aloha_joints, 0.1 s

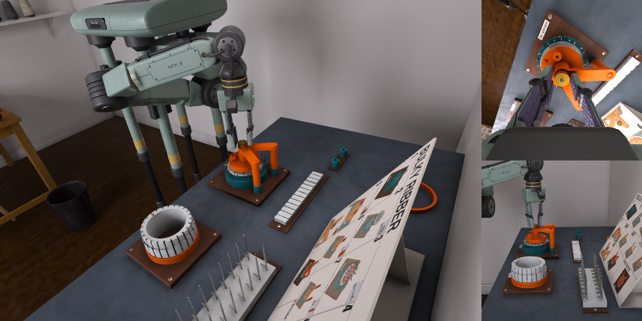R joints 100 106 -62 125 120 -103 -87, 505 -180 139, 0 0 -100, 87 49 0, 30. Torso joints 578. Base. Camera 942 -689 516, -55 62 -55, 79 60 -11
[1.748, 1.848, -1.074, 2.189, 2.094, -1.790, -1.519, 0.25, 0.578, 0.000, 0.000, 0.000]

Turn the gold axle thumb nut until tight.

[1.754, 1.856, -1.082, 2.191, 2.096, -1.778, -1.874, 0.07, 0.579, 0.000, 0.000, 0.000]
